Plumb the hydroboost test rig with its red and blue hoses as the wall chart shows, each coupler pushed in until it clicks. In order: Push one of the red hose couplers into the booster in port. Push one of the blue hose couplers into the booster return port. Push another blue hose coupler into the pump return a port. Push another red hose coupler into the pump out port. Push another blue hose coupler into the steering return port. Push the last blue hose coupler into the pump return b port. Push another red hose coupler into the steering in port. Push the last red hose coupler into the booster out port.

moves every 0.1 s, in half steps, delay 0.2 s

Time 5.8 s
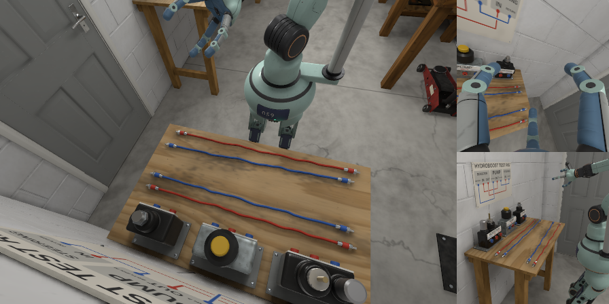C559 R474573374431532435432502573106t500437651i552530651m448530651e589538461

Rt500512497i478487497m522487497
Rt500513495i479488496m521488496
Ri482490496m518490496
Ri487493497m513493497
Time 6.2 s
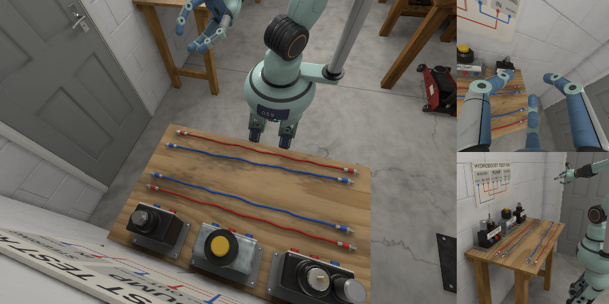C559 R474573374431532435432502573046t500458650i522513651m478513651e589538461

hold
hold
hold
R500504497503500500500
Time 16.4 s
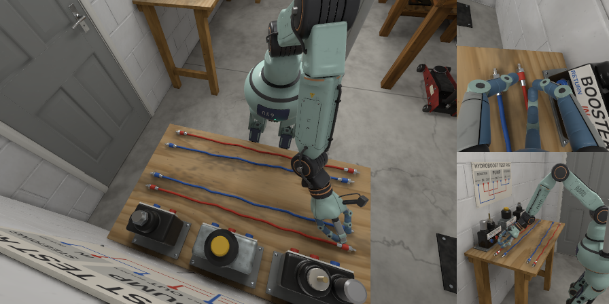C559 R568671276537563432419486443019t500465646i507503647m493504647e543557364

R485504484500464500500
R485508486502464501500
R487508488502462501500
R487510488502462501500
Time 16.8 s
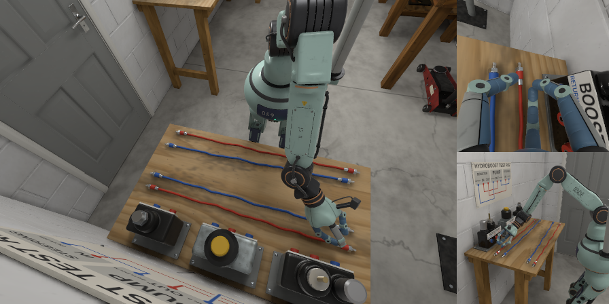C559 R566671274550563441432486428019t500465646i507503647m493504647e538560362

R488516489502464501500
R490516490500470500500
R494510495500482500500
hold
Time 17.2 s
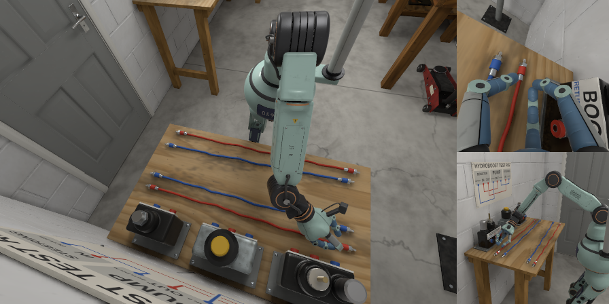C559 R564673272564564457454487412019t500465646i507503647m493504647e532568357

hold
hold
hold
R512506497
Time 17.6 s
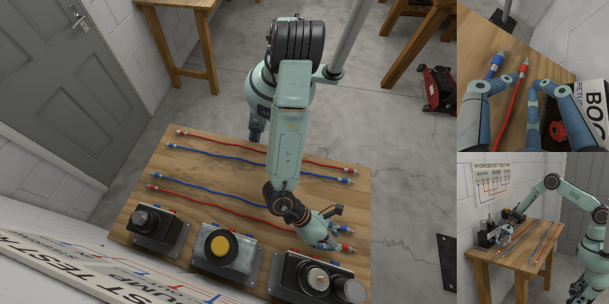C559 R563674271566564461459487410019t500465646i507503647m493504647e531571355

R525514493
R529522491500498500500
R523528492
R514530495
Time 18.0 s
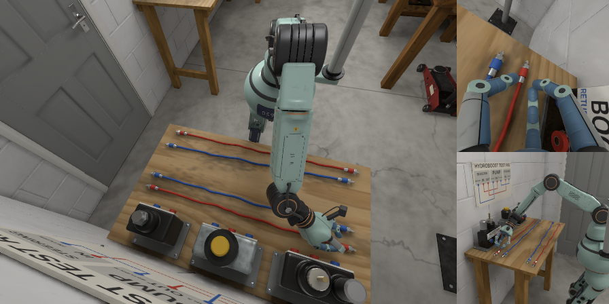C559 R567676270566564461460487410019t500465646i507503647m493504647e532572355

R507528498
R503524500
R503516500
R500510500
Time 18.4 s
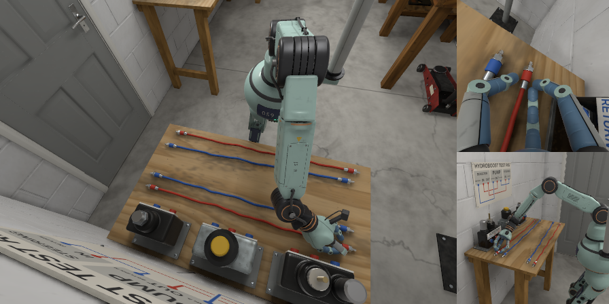C559 R570683270566564462460487409019t500465646i507503647m493504647e534577352

R500510500t500499501m500499500
Rm500498499
Rm499497499
Rt500504501i496498500m503497500
R500508497
R500504497t500504500
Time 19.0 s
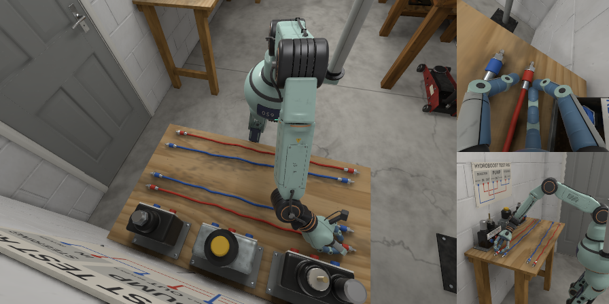C559 R570683270567564462460487409018t500466646i508504647m494504646e534578351

Rt500506500
Rt500506500
Rt500505500
Rt500506500
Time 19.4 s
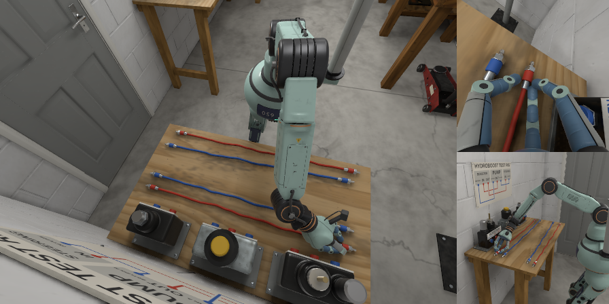C559 R570683270567564462460487409014t500469647i507502648m494502648e534578351

Rt500502500i495499498m503499499
Rt500506498i489496494m509495495
Rt500507498i488495494m510495495
Ri488495494
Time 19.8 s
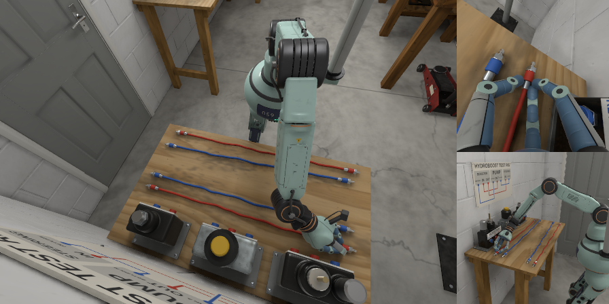C559 R570683270566564462460487409010t500474647i507502648m495502648e534578351

Rt500505498
Rt500506498i487495493m511495494
Rt500507497i485494492m512494493
Rt500508497i484493491m513494492
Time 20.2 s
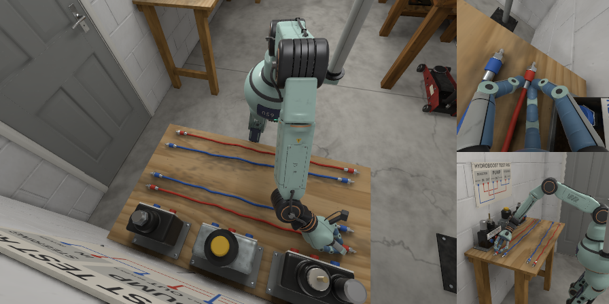C559 R570683270566564461460487409008t500476647i507502648m495501647e534578351

Ri483493491m514493492
Rt500509497i482492490m515493491
Rt500510496i481492488m516492489
Rt500511495i480491487m518492488
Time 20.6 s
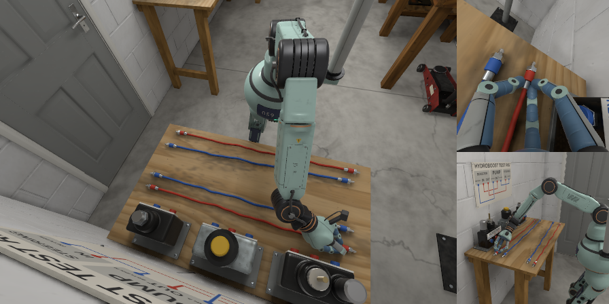C559 R570683269566564461460487409007t500476646i507501648m496501647e534578351

Rt500512495i479490486m519491487
Ri478490485
Rt500513495i477489485m521490486
Rt500514494i476489483m522490484
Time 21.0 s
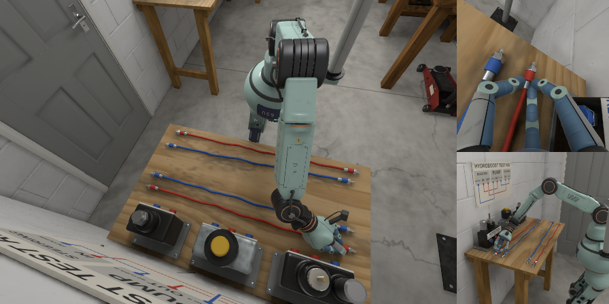C559 R570683269566564461460487409007t500477646i506501648m496500647e534578351

R502500501t500515494i475488483m522489484
R502486504t500515493i474487481m523489482
R500468507500504500500t500516493i473487480m524488481
R500462510500518500500t500517492i473487479m525488480
R500468513498530499500t500518492i472487478m526487479
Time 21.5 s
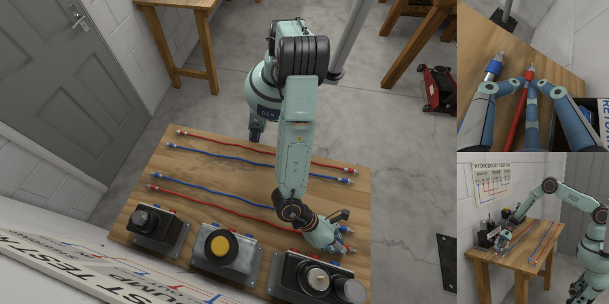C559 R570681270566564461460487409006t500477646i506501648m496500647e534577352

R499474514498534499500t500519491i471486477m527487478
R498478513500536500500i470486476m528486477
R496480515500538500500t500520490i470485475m529485476
R497482518500538500500t500521490i469485474m530485475
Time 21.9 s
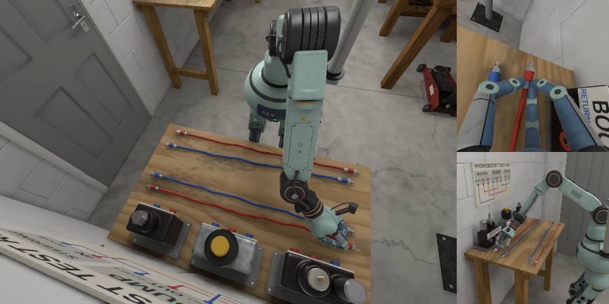C559 R569674272556563447441486421005t500478646i506500648m496500647e536567358

R497484518500536500500t500521489i468484472m530484473
R494486518498536499500t500522488i467484471m531484472
R491488518498538499500t500523488i466483470m532483471
R491490518500538500500i466483469m533483470
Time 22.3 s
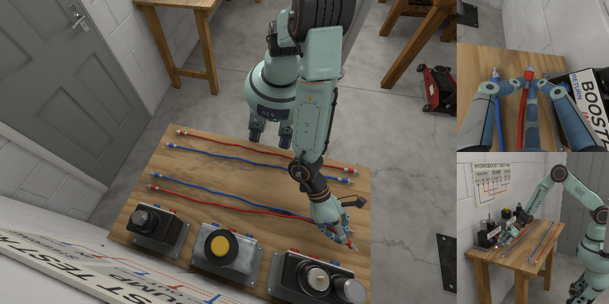C559 R568670276539563433421486440005t500478645i506500648m496501647e541558363

R491492518500538500500t500523488i465483468m533482469
R490492517498538499500t500524487i464482467m534482467
R489494519498538499500t500525486i464482465m535481466
R487496518500538500500i463481464m536481465
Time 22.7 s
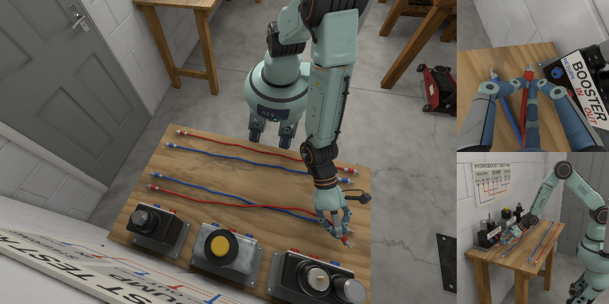C559 R565668279519563424407486465005t500479645i506500648m496501647e547553368

R485496516500540500500t500526485i462481463m536481463
R485498516500540500500t500527485i462481462m537480462
R486500515500538500500t500527484i461481460m537480461
R485502514500538500500t500528484i461480459m538479460
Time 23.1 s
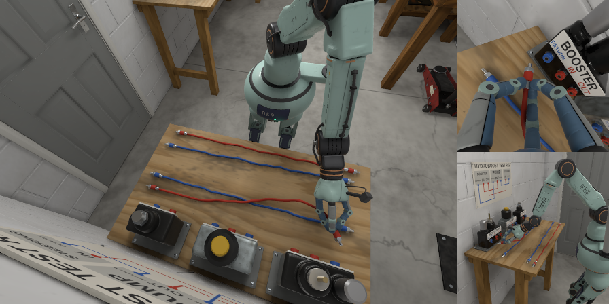C559 R562667283498562422401486492004t500479645i505500648m496501647e552551370

R482502511498538499500t500528483i460480458m539479458
R481504509498538499500t500529482i459480456m539479457
R478508499500536500500i459479455m540479456
R474510488500530500500t500530481i458479454m540478454
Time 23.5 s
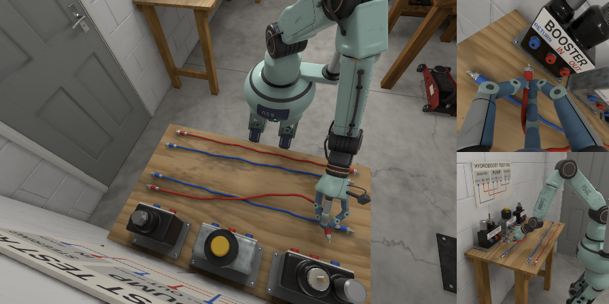C559 R557668286476562425403487520004t500480645i505500648m496501647e558551371

R479508482500518500500i458479453m541478453
R487506480t500526485i462481461m537480462
R494504488t500523487i464483466m534482467
R498500496
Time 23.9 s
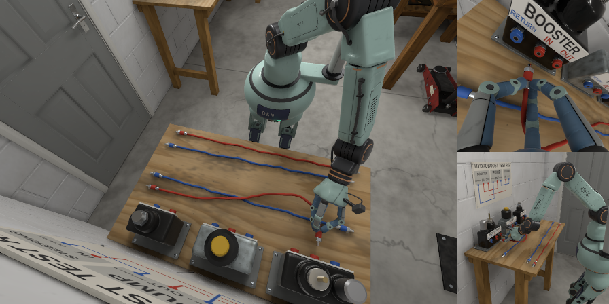C559 R552669283463562431408487537004t500480645i505500648m496501647e560555368

hold
hold
hold
R496502495488504503500
R494504491477508508500
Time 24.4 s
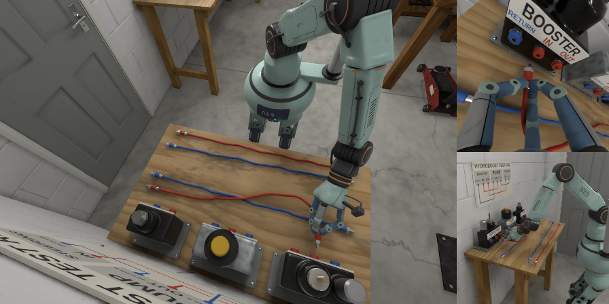C559 R552670282463562431408487537004t500480645i505500648m496501647e560556367

R494504491474508508500t500525486i463482464m536481464
R496502489472508507500t500523488i464483467m534481467
R496504492475506507500
R498504493484504505500
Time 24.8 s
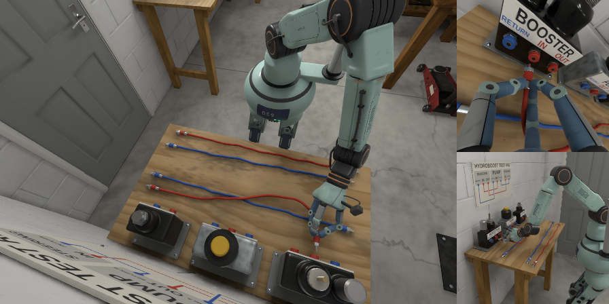C559 R551670281458551425410489543004t500480645i505500648m496501647e563560364

R498500496490502503500
hold
hold
hold
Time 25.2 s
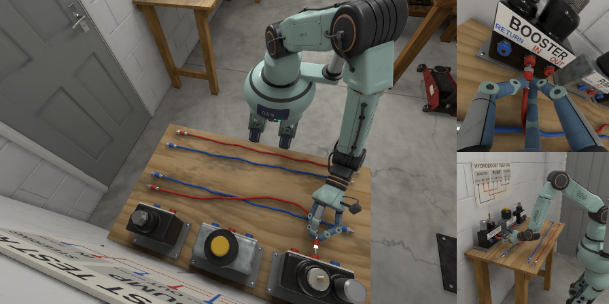C559 R550670279454539420412492547004t500480645i505500648m496501648e565566361

hold
R500502497503500500500
R499502494503502500500
R496500492
R497500490
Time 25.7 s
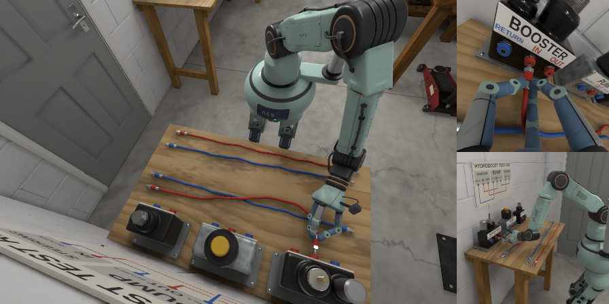C559 R550670279453539421412491547004t500480645i505500648m496501648e565566361

R497500490
R496500492t500527485i461481461m537480461
Rt500530482i459479455m540478455
Rt500533479i457478449m542477449
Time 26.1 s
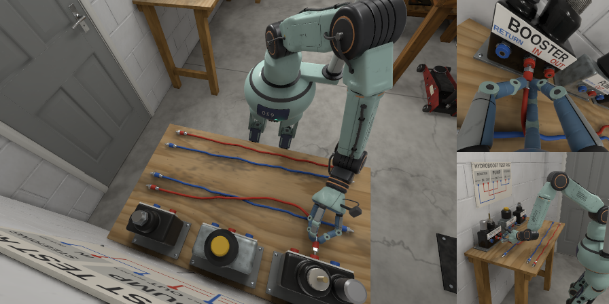C559 R549670277453539421413491548004t500480645i505500648m496501648e565566360

hold
hold
R496502489
R493502482
R491500478
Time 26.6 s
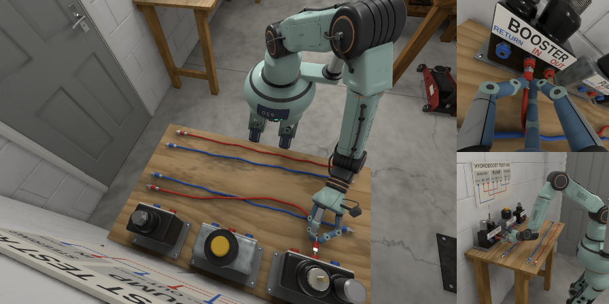C559 R549670277453539421412491547004t500480645i505500648m496501647e565566360

R493500480
R491500476t500532479
R489502472
R489502472
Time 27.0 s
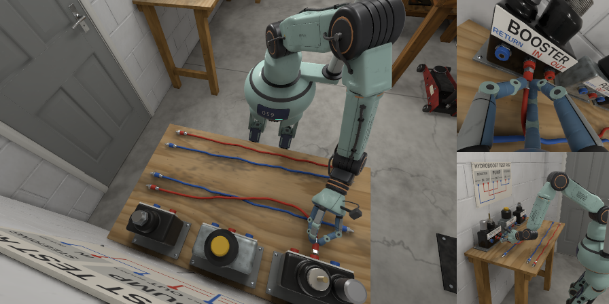C559 R549670276453540421412491547003t500480644i505500648m496501647e564567360

hold
hold
R489506474
R488506469
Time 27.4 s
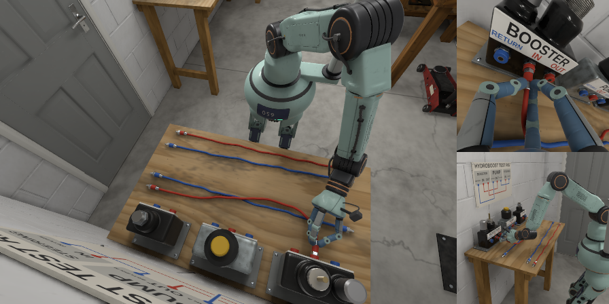C559 R549670275454540421412491547003t500481644i505501648m496501647e564567360

hold
hold
hold
R489506474
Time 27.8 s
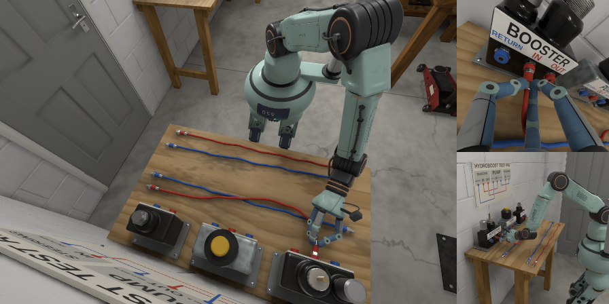C559 R549670274454540421412491547003t500481644i505501648m496502647e564567359

R491506481
R492506487
R495506494
R497506498
R498506503
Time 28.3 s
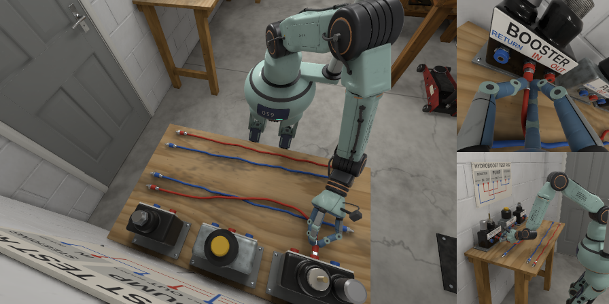C559 R549670275454539421412492547003t500481644i505501648m496501647e564567359

R499504504
hold
hold
Rt500498498i482493487m516491487
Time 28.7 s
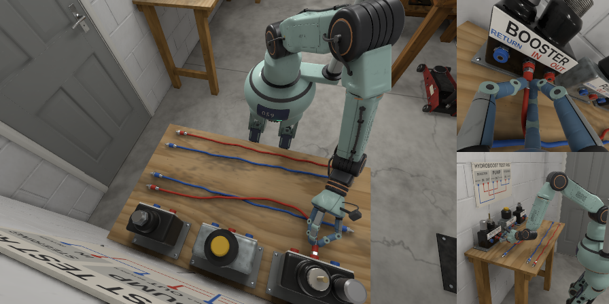C559 R549670275453539421412492548003t500480644i505500648m496501647e564567359

Rt500481499i502504499m497503499
Rt500483498
R502502501t500481498
Rt500495502
